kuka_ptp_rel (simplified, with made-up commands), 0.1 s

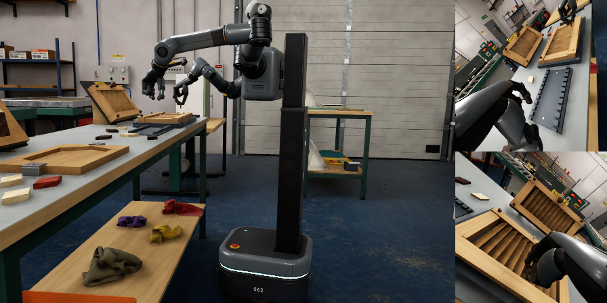R joints 48 42 -52 130 33 -96 68, 499 -20 970, 0 -1 -100, 98 19 0, 5, tips 16 35 124, 25 59 125, 6 53 124, -13 42 57. L joints 91 136 -99 123 123 -50 -36, 400 478 995, 0 0 -100, -87 50 0, 26, tips 17 -17 108, 27 -75 109, 6 -43 74, -13 -41 66. Torso joints 617. Base. Camera -316 1897 1051, 27 -95 -17, -96 -28 2

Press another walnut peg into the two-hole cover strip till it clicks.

R: PTP_REL {A1 2.43, A2 -3.33, A3 -2.61, A4 -1.59, A5 -0.67, A6 -1.31, A7 2.59}
R: GRIP(0.0)
L: PTP_REL {A1 -0.04, A2 -0.02, A3 -0.09, A4 0.03, A5 -0.03, A6 0.12, A7 -0.03}
L: GRIP(25.6)
